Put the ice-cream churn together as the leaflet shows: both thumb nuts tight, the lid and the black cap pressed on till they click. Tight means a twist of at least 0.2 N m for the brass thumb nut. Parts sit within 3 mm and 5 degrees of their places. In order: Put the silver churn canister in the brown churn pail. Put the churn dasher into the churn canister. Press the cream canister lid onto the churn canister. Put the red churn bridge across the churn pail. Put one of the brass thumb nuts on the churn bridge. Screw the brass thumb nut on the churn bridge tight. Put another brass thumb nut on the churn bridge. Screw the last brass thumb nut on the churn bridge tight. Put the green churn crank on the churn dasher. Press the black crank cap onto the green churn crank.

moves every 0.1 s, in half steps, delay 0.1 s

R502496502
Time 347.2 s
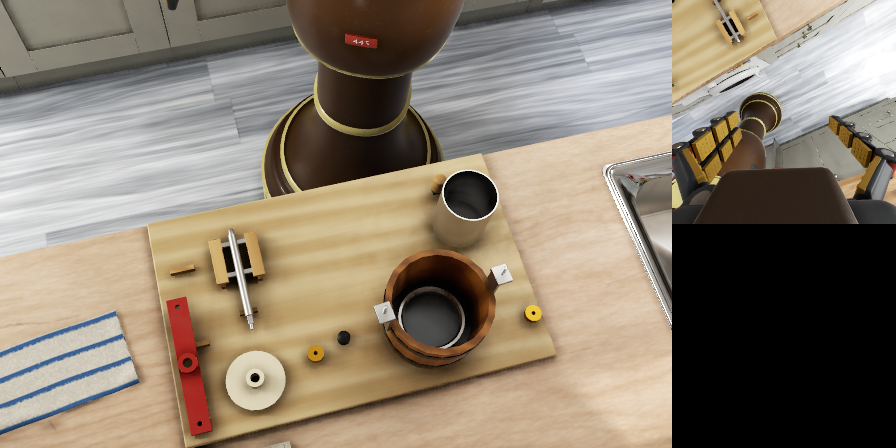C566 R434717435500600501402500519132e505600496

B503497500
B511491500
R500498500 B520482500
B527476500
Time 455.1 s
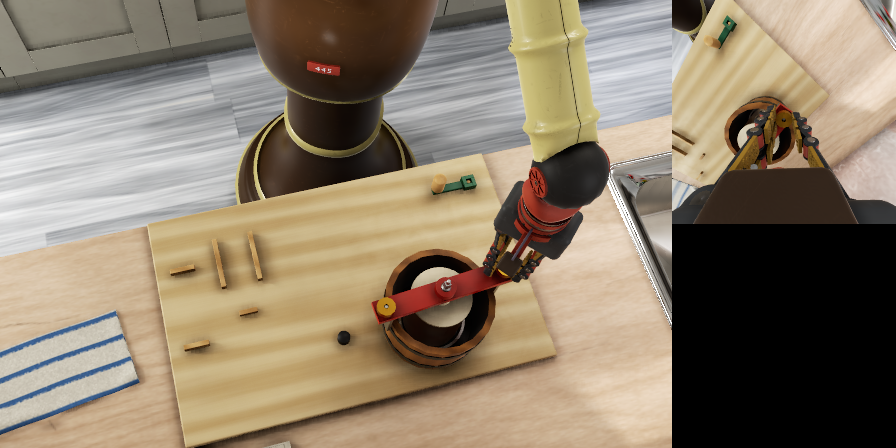C566 R569759350500600500578500437024e538629433

R497496505502622500500
R497496505502622500500
R499496504500624500500
R499496504500624500500
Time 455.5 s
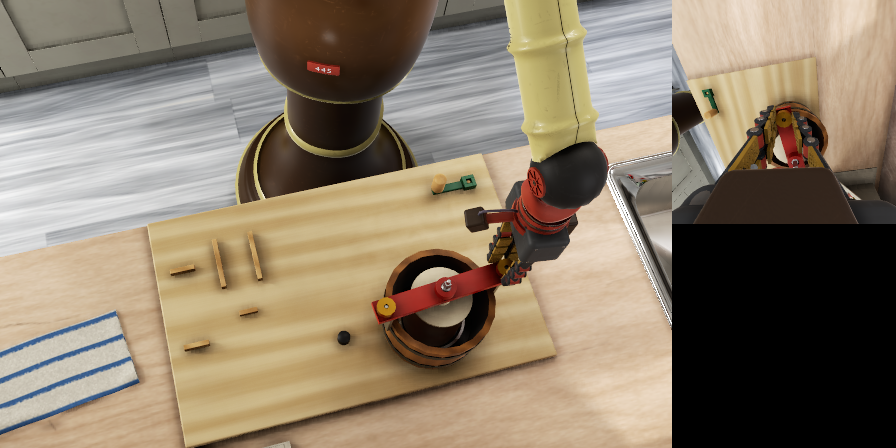C566 R569759350500600500501500400024e538629433

R499496504500622500500
R499496504500622498500
R498496502500622498500
R498496502500622498500
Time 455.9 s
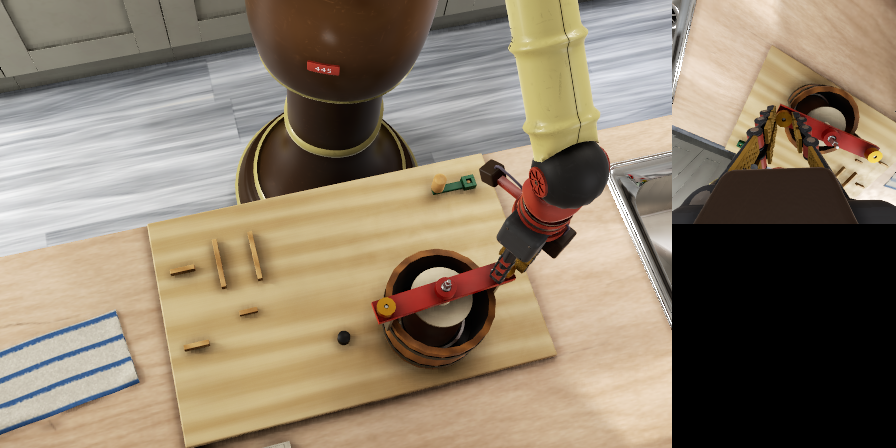C566 R569759350499600500422499437024e538629433

R498496502500622498500
R498496502500622498500
R498496502500622498500
R498496502500622498500
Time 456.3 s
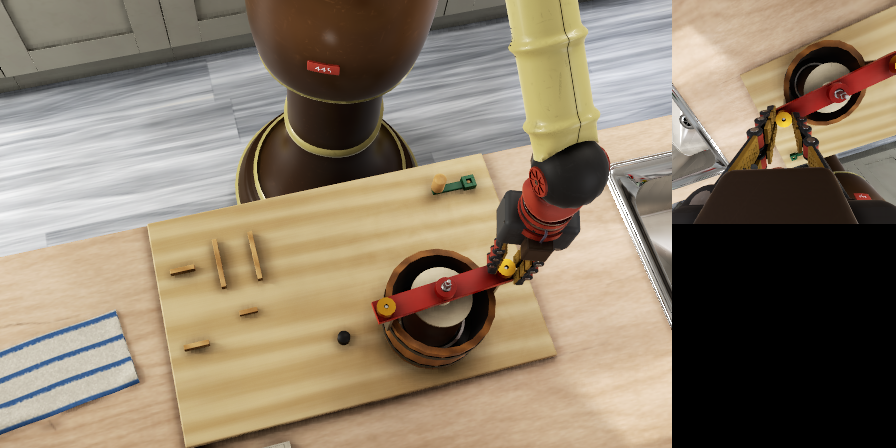C566 R569759351499600500402499521024e538630433

R497496503500622498500
R497496503500622498500
R497496503500622498500
R497496503500622498500
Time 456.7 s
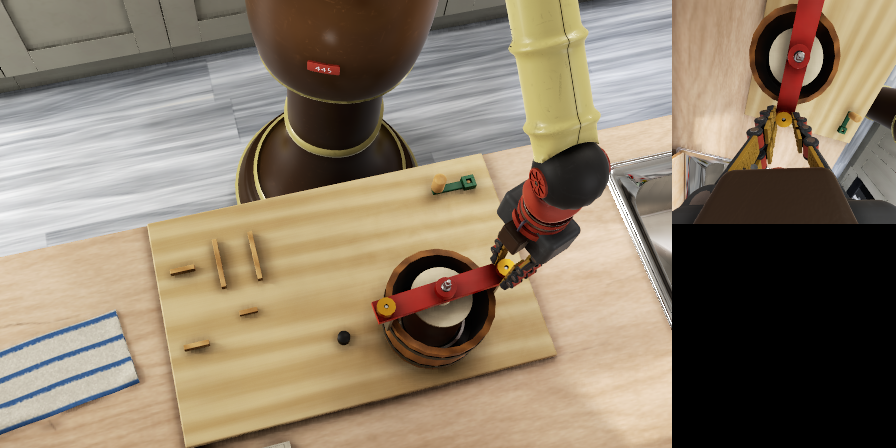C566 R569759351499600500454499589024e538630433

R497496503500622500500
R497496503500620500500
R497496503500618500510
R497496505500602500508
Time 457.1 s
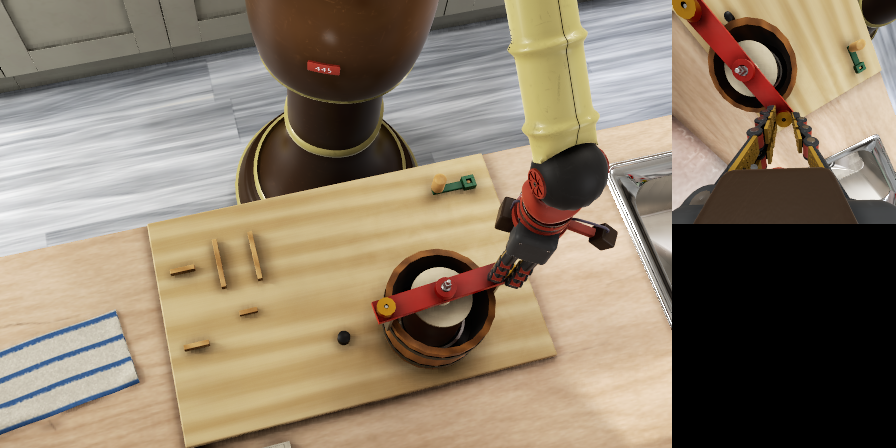C566 R569759350500600500550500587024e538630432

R497496505500574500500
R497496505500516500500
R497496503500456500500
R498496502498412500500
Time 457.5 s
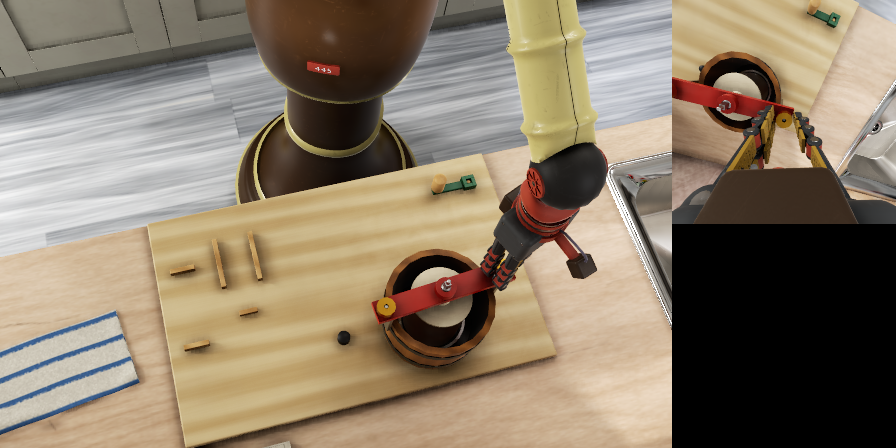C566 R569759351500600500579500561033e538630433

R500498502498390500500
R501498504500380500500
R499496504500378502500
R497496503500378500500
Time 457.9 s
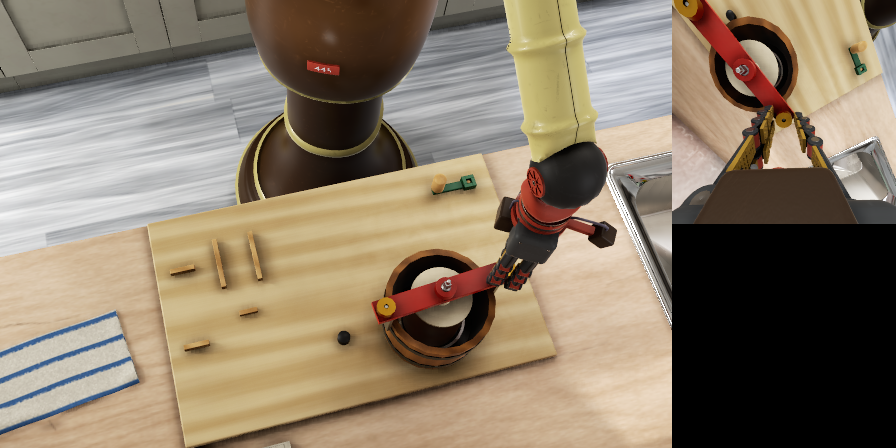C566 R569760351500600500506500600032e538630433

R497496503500378500500
R497496503500378500500
R498496502498378500500
R498496502498380500500
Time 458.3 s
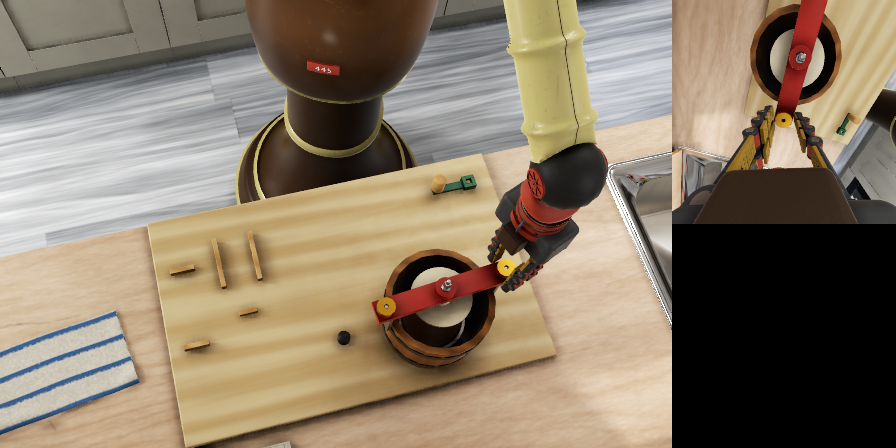C566 R569760351500600500434500575032e538630433

R499496504500380500500
R498496502500378502500
R498496502500378502500
R498496502500378500500
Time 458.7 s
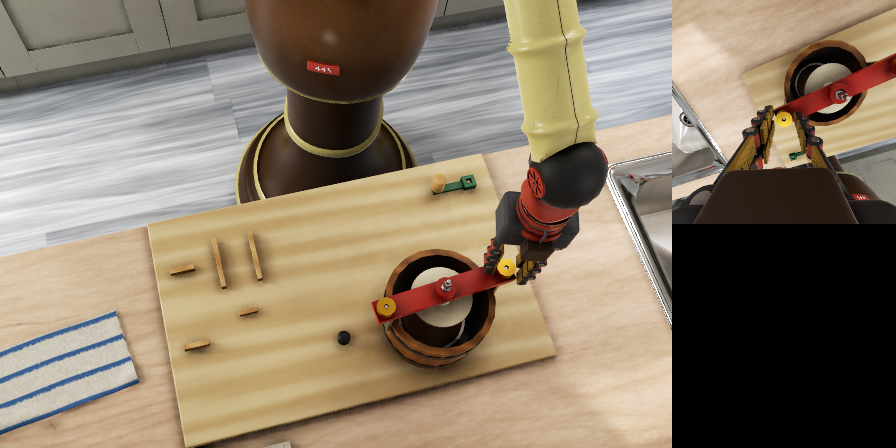C566 R569759351500600500400500496032e538630433

R497496503500378500500
R497496503500380500500
R499496504500380500500
R498496502498378500500
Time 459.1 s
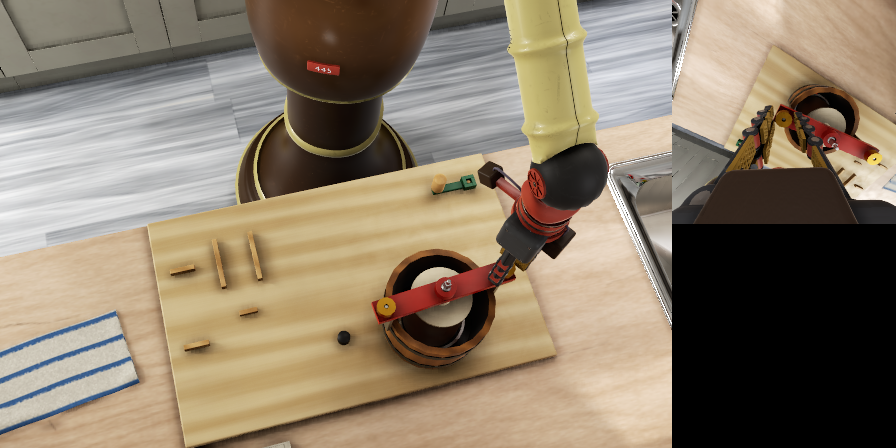C566 R569760350500600500440500420032e538630432

R498496502498378500500
R498496502500378500500
R499496504500378500500
R497496503500380500500
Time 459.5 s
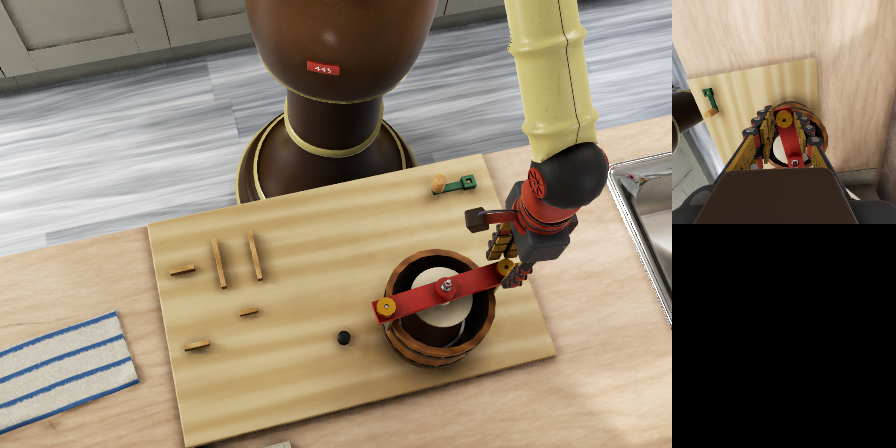C566 R569759350500600500524500403032e538630432

R497496503498380500500
R498496502498378500500
R499496504500380500488
R499496504500398500500
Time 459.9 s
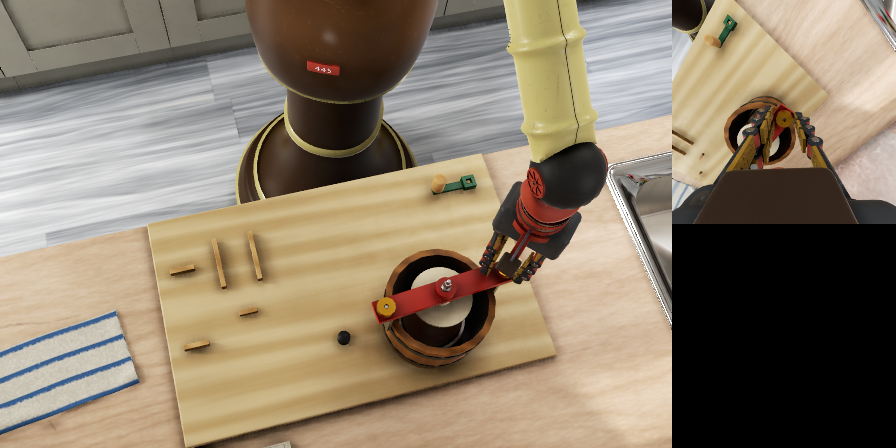C566 R569760350500600500590500457032e538630433

R498496502500422500500
R498496502500456500500
R498496502500484500500
hold
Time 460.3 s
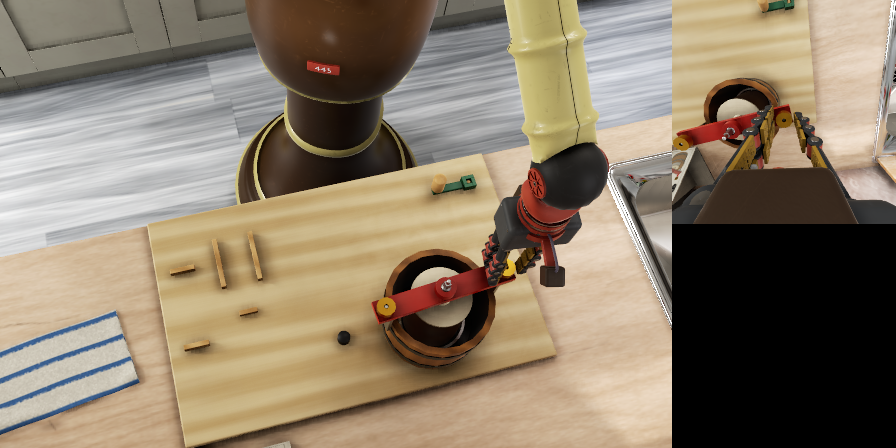C566 R569759350500600500599500513030e538630432

hold
hold
hold
R497496503500530500500
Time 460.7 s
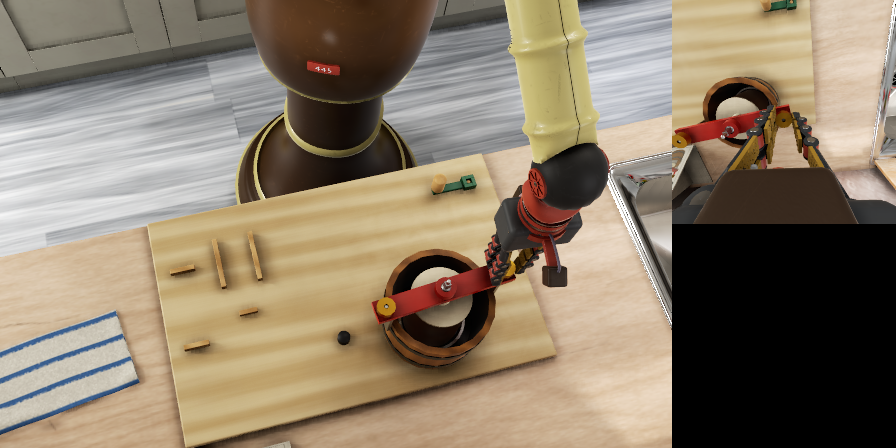C566 R569759350500600500599500515024e538630432

R497496503500562500500
R497496503500592500500
R497496503500610500500
R497496503500620500500
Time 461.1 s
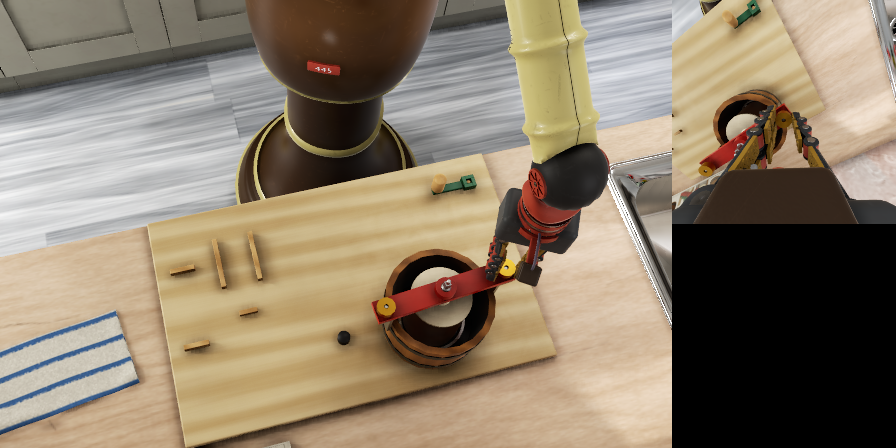C566 R569760350500600500594500465024e538630432

R497496505500622500500
R497496505500622500500
R497496505500622500500
R497496505500622498500
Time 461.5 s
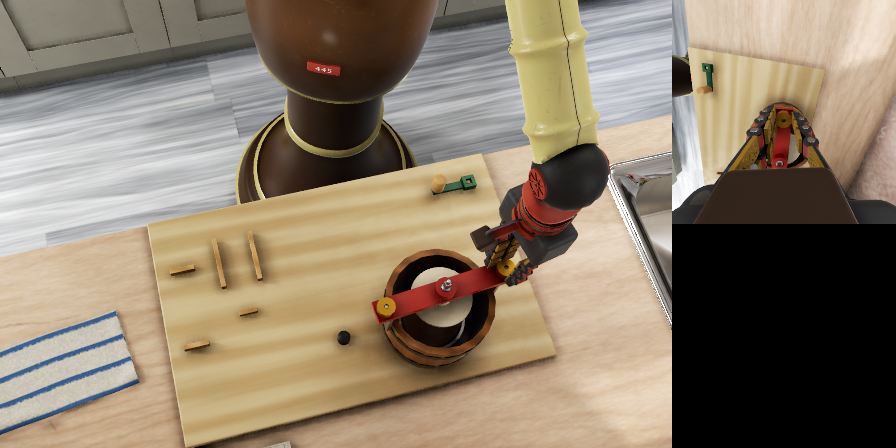C566 R569760350500600500532500405024e538630432

R497496505500620498500
R497496505500620500500
R497496505500622500500
R497496505500622500500
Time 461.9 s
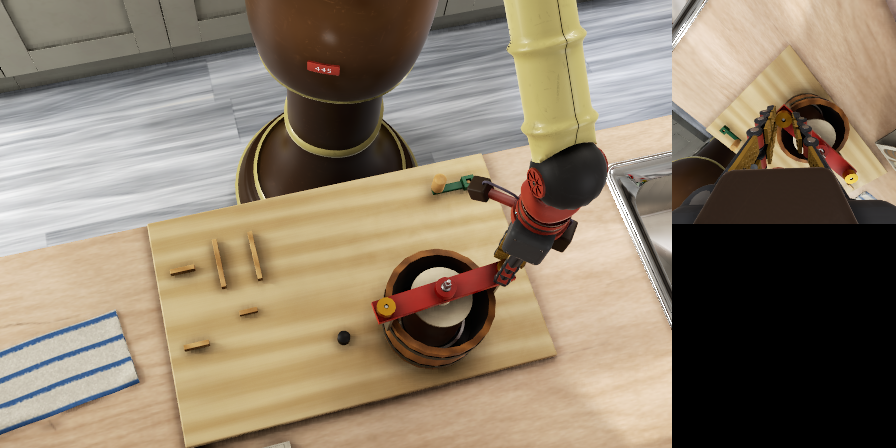C566 R569760350500600500447500415024e538630433

R499496504502622500500
R499496504502622498500
R499496504500622498500
R499496504500622498500
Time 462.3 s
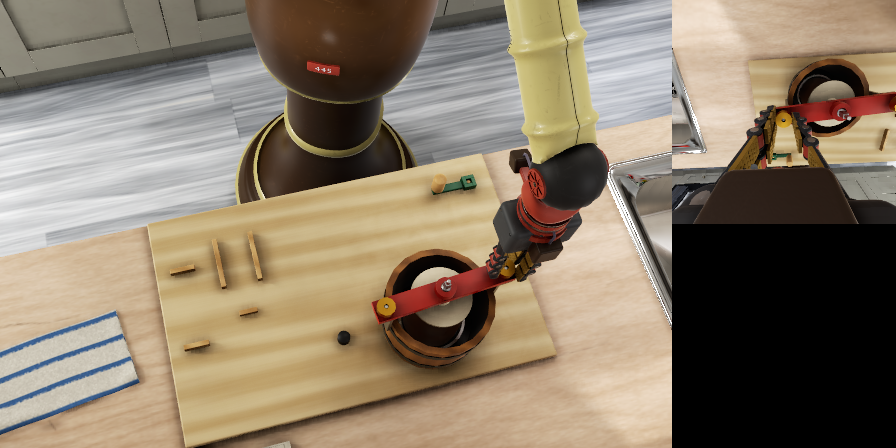C566 R569760350500600500401500488024e538630433

R499496504500622498500
R498496502500622498500
R498496502500622498500
R498496502500620498500
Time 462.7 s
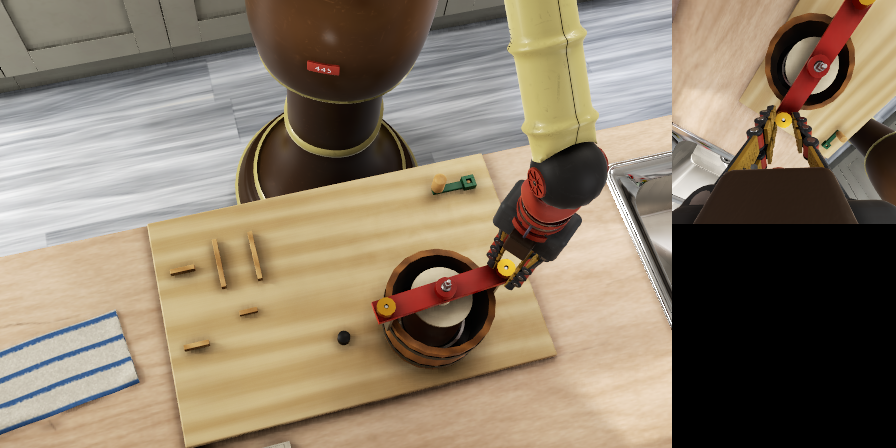C566 R569760351500600500428500569024e538630433

R498496502500620498500
R498496502500622498500
R498496502500622500500
R498496502500622500500
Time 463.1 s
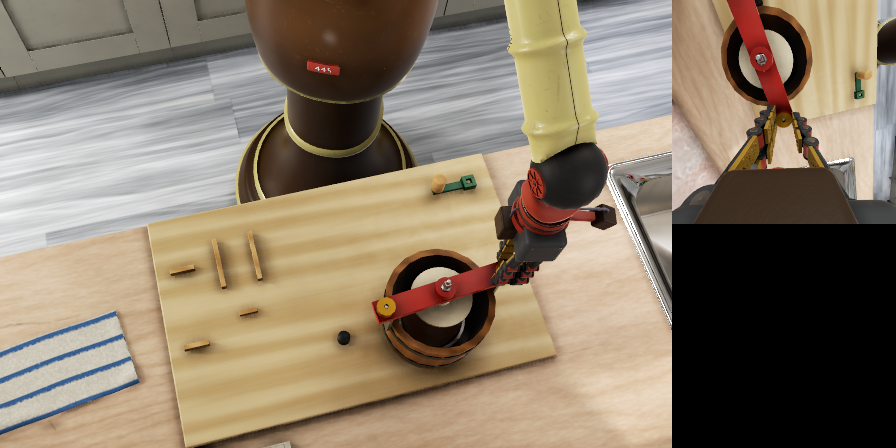C566 R569760351500600500508500600024e538630432

R497496503500618500510
R497496503500602498508
R497496503500574498500
R497496503500518500500
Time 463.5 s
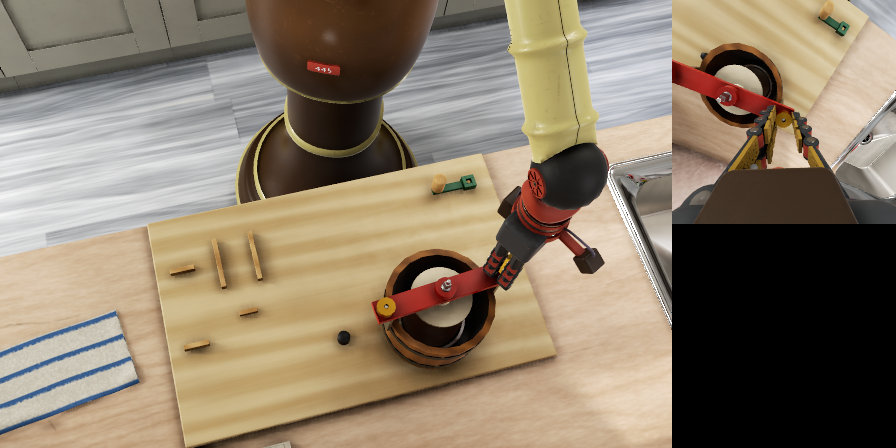C566 R569760350500600500576500565026e538630432

R498498502500460500500
R501498504500418500500
R499496504498396500500
R498494502498386500500
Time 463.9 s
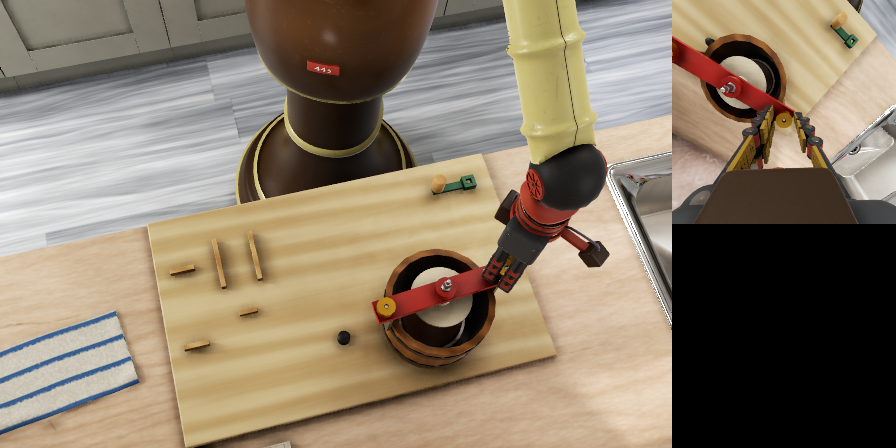C566 R569760350500600500551500586033e538630432

R497496503500384500500
R497496503500384502500
R498496502500386500500
R498496502500386500500
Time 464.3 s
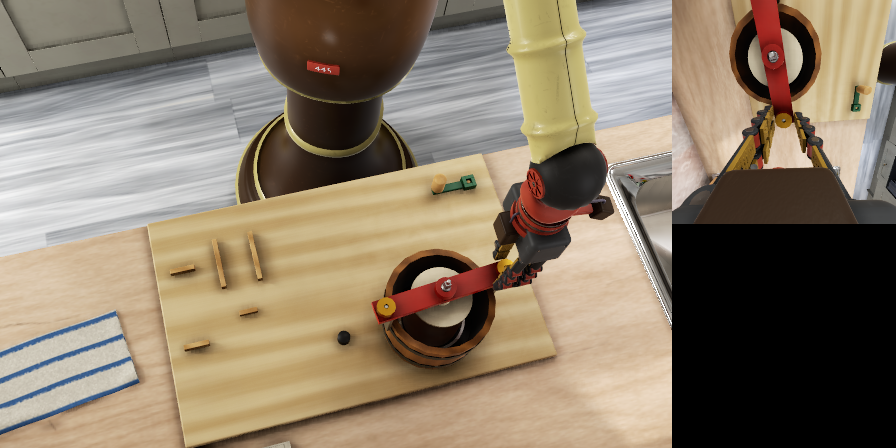C566 R569760350500600500460500592033e538630432

R497496505500384500500
R499496504498384500500
R498496502498386500500
R498496502500386500500
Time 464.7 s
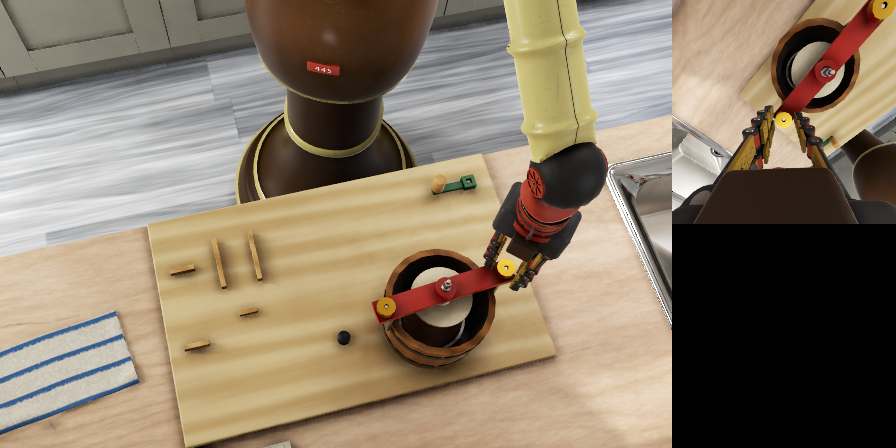C566 R569760351500600500405500531033e538630433

R498496502500386502500
R498496502500384500500
R498498502500384500500
R497496503500386500500
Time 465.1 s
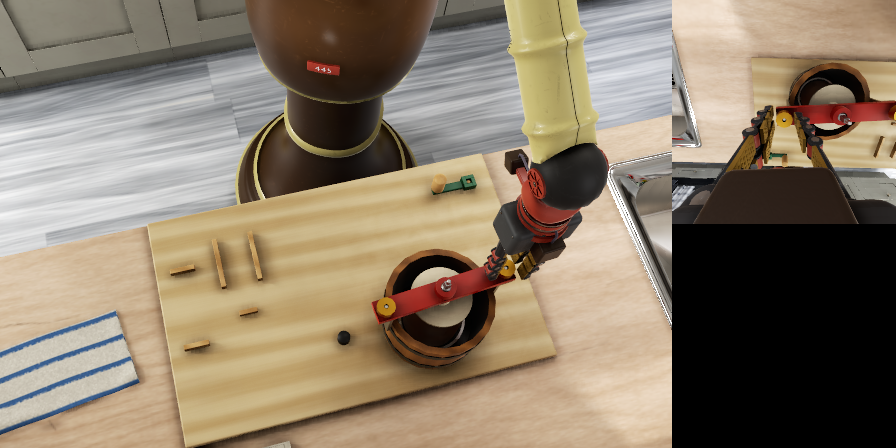C566 R569760350500600500409500459033e538630432

R497496503498386500500
R498496502498386500500
R499496504500384500500
R499496504500384500500
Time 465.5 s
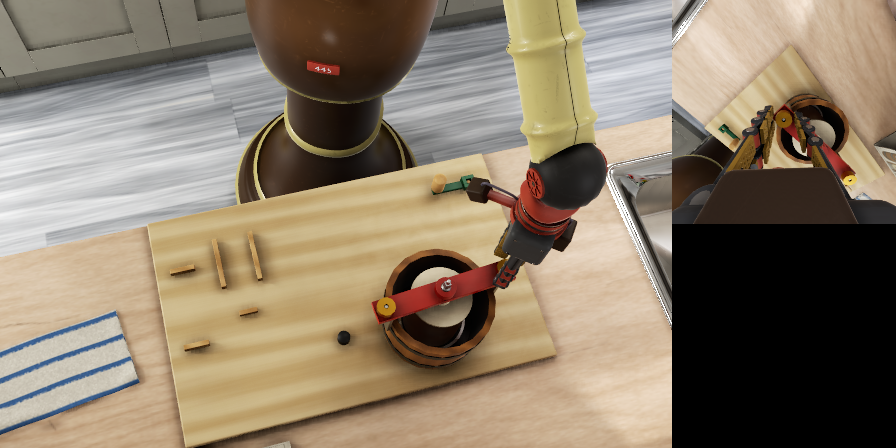C566 R569760350500600500469500405033e538630432

R498496502498386500500
R497496503498386500500
R498496502500388500484
R498496502500404500500
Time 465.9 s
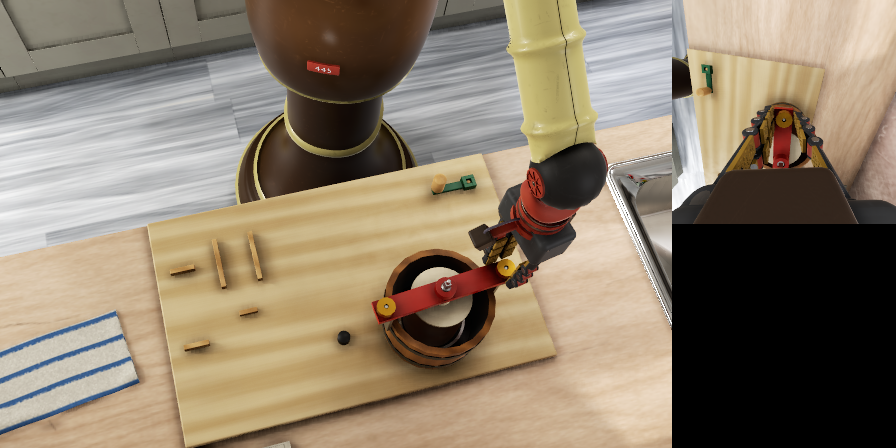C566 R569760350500600500550500414033e538630433

R498496502498426500500
R497496505498458500500
R497496505500484500500
hold
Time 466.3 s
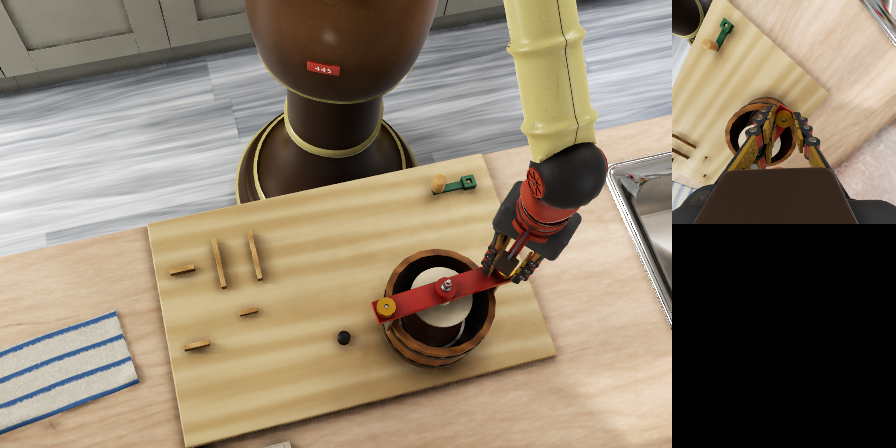C566 R569760350500600500583500444025e538630433

R497496505
hold
hold
R497496505500528500500
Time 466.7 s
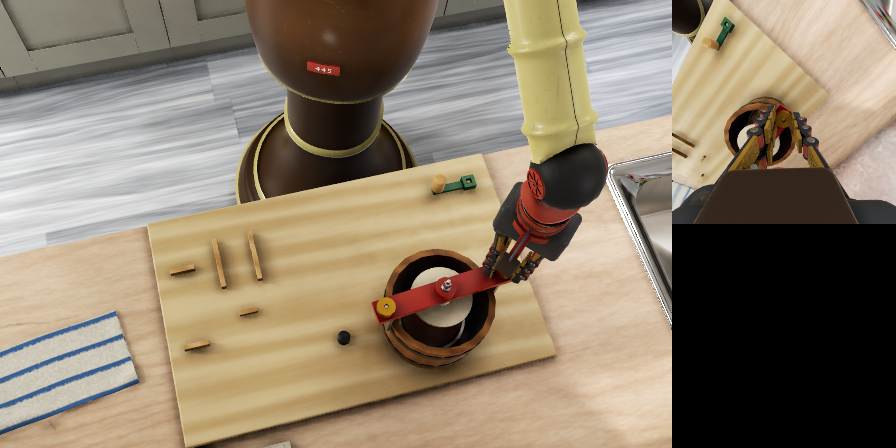C566 R569760350500600500583500445024e538630433

R497496505500560500500
R497496505500588500500
R497496505500606500500
R497496505500616500500
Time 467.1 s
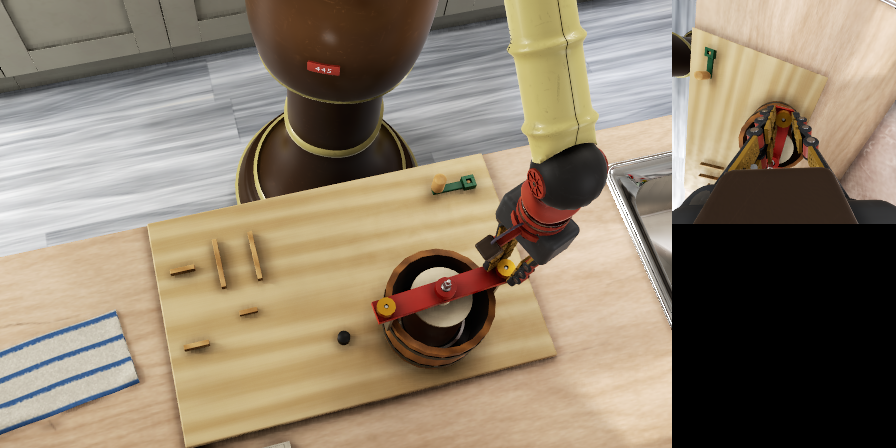C566 R569760350500600500550500413024e538630433

R497496505500618500500
R497496505500618498500
R499496504500616498500
R499496504502616498500
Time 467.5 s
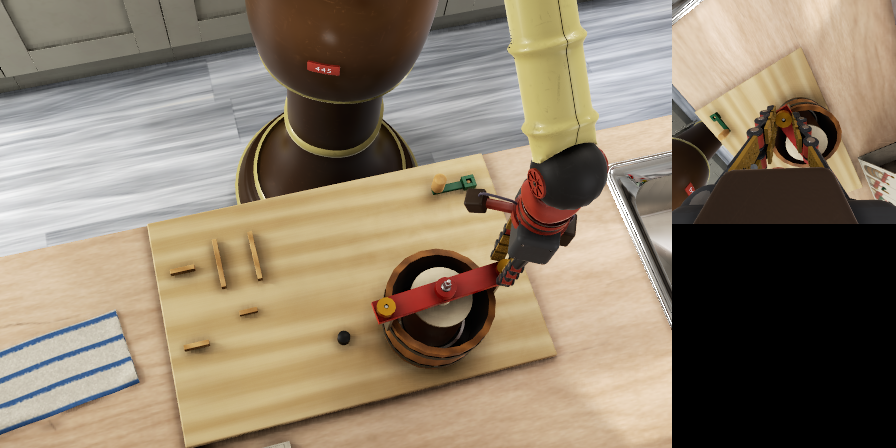C566 R569760350500600500468499405024e538630433

R499496504502616500500
R499496504502616500500
R499496504500616498500
R499496504500616498500
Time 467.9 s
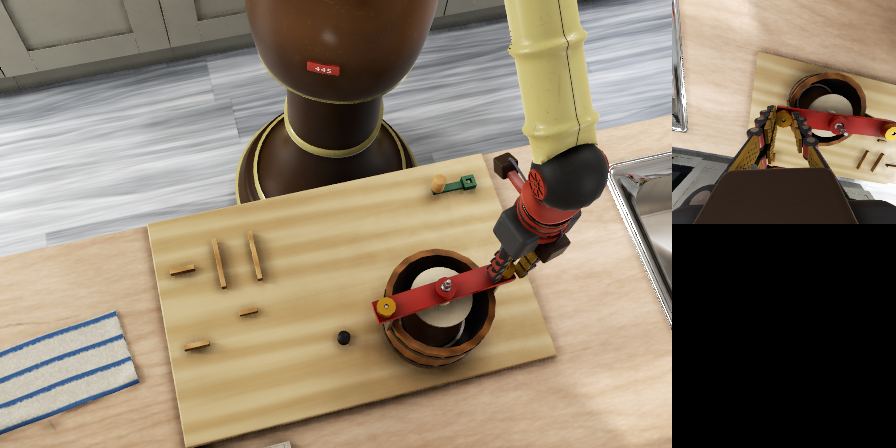C566 R569760350499600500408499461024e538630432

R499496504500616498500
R498496502500616498500
R498496502500614498500
R498496502500616498500
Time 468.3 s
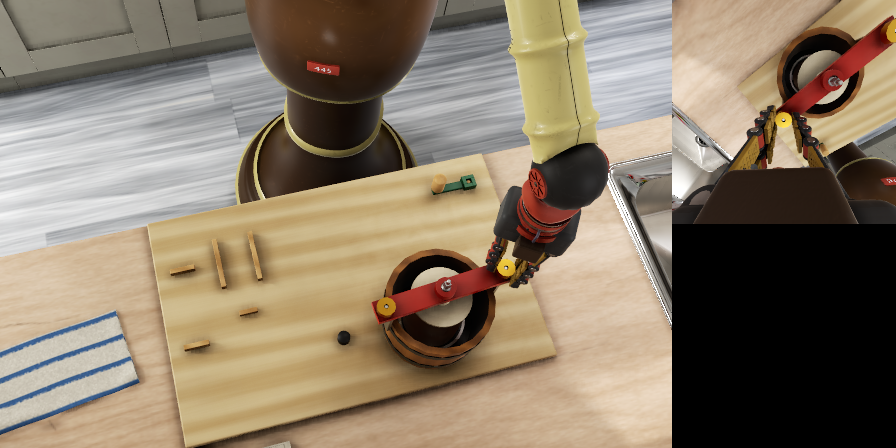C566 R569760351499600500410499543024e539630432

R498496502500486500500
hold
hold
hold
